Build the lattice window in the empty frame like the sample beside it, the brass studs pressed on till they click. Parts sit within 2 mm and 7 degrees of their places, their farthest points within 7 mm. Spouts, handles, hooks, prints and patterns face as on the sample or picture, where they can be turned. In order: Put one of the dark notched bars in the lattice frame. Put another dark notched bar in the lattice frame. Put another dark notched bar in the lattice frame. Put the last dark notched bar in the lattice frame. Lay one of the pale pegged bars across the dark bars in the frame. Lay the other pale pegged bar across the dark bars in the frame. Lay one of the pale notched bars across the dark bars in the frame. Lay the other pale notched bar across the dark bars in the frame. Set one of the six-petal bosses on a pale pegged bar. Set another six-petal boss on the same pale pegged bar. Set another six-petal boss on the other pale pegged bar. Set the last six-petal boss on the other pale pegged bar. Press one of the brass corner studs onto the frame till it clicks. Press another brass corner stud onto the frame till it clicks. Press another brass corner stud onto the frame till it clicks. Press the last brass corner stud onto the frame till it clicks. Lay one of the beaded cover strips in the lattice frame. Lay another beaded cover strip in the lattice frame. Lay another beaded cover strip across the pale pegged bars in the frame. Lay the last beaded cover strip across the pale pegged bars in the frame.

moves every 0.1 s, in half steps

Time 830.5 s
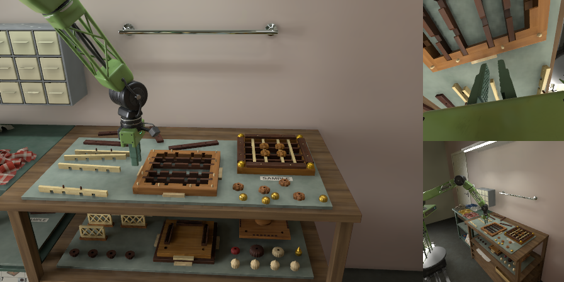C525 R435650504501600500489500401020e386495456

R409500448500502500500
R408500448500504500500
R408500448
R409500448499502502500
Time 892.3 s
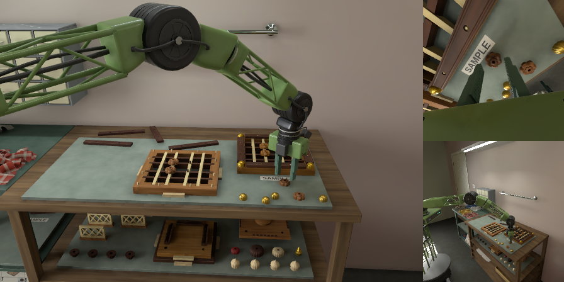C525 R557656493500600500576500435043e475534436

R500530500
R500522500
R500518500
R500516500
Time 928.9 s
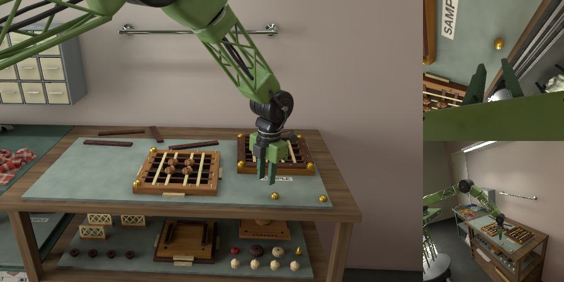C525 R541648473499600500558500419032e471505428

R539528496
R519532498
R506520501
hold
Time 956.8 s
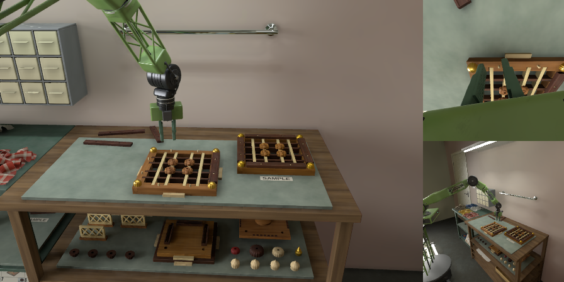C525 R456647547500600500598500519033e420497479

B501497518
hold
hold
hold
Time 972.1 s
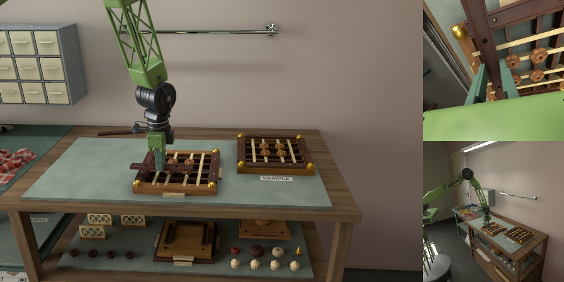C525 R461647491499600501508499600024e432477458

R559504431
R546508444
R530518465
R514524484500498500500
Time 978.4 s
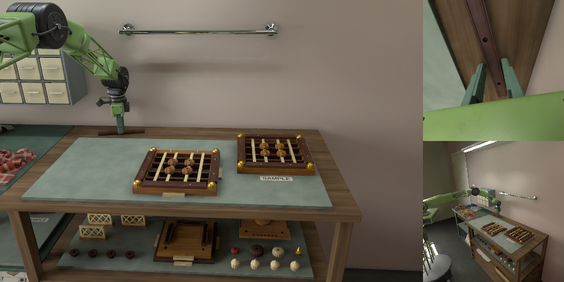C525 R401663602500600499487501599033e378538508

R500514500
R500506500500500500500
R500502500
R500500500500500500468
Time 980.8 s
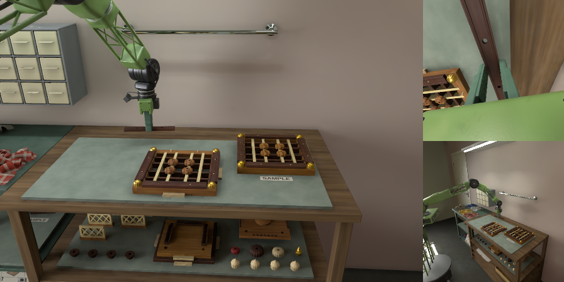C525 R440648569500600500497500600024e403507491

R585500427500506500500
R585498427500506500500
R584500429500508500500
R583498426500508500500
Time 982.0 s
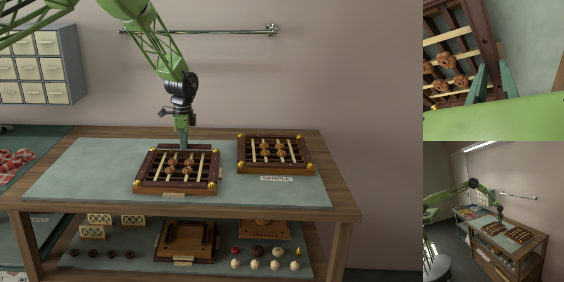C525 R474652539500600500506500600024e430503475

hold
R500508500
R501516498
R500522500
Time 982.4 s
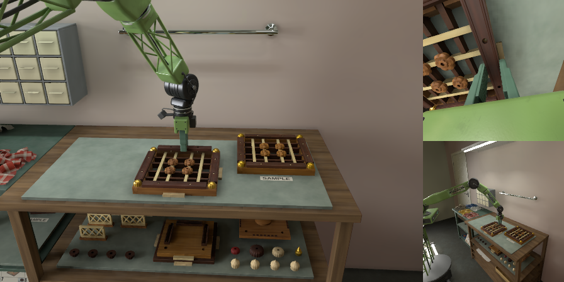C525 R474654539500600500506500600024e430504475

R500520500
R498522499
R498528499
R500524500
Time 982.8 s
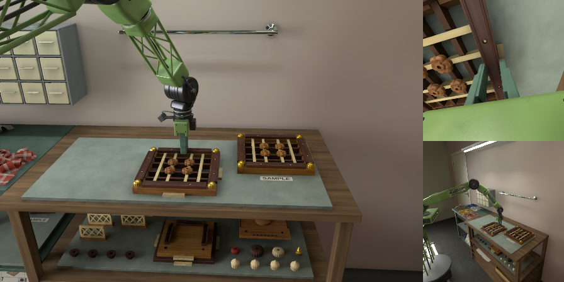C525 R474656539500600500506500600024e431506476

hold
hold
R500510500500502500510
R500502500500502500508
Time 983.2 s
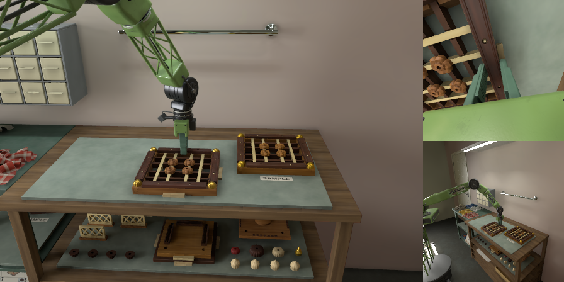C525 R474656539500600500507500600029e431506476

hold
R499502497
hold
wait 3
R501488498
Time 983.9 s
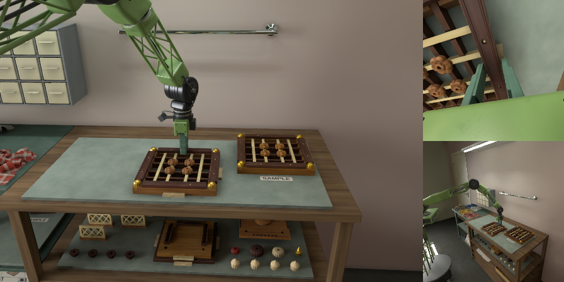C525 R474656539500600500507500600033e431506476

R499470497
R499444493
R499428484500500500540
R498422466499500502540
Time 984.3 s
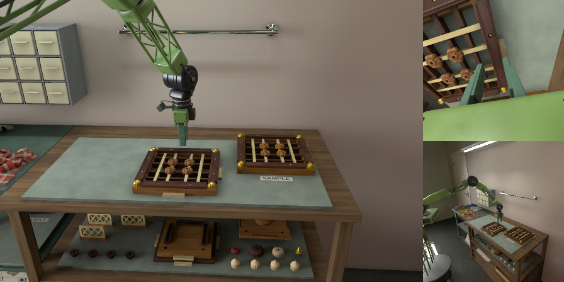C525 R474643536500600501507499600042e429497473

R498420453499500502540
R498422444500500500540
R497426441498500499540
R497434441498500499527
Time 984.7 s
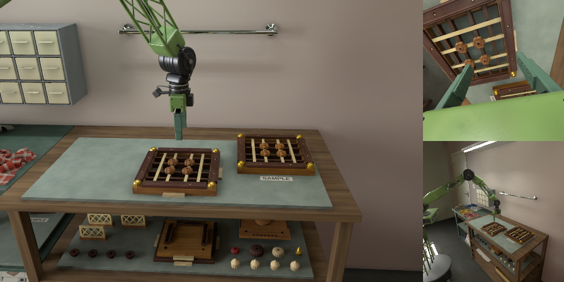C525 R473627524500600500507500600098e427480464

R498442448
R498454462
R498470477
R499488488
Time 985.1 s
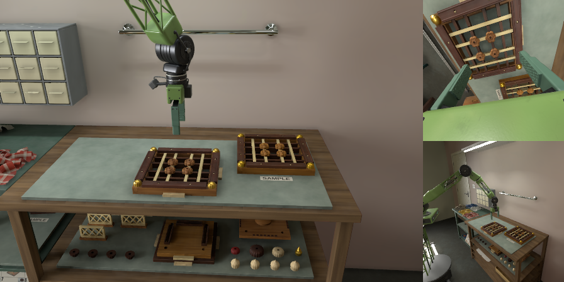C525 R473619517500600500507500600104e426469457

hold
hold
hold
hold
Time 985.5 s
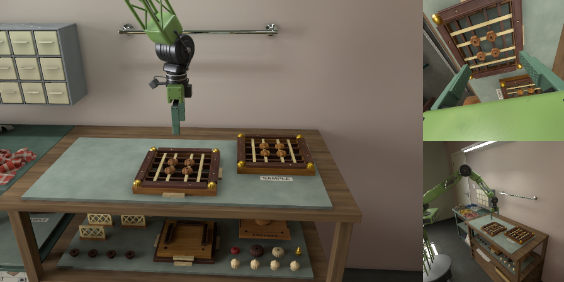C525 R473619517500600500507500600104e426468456

hold
hold
hold
hold
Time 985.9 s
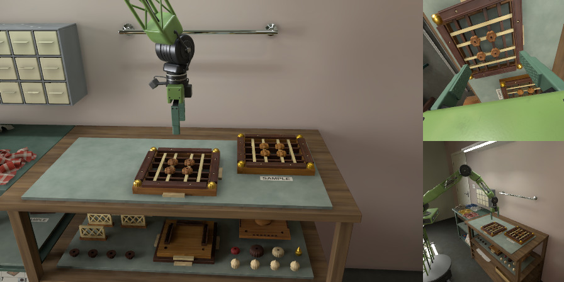C525 R473619517500600500507500600104e426468456

hold
hold
hold
hold
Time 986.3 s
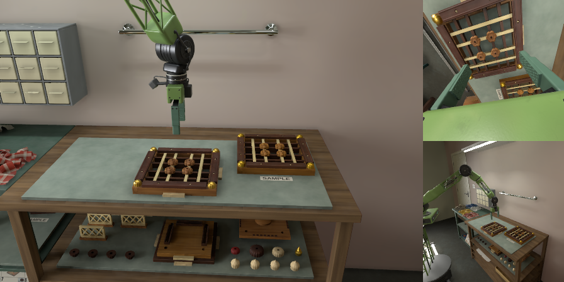C525 R473619517500600500507500600104e426468456

done
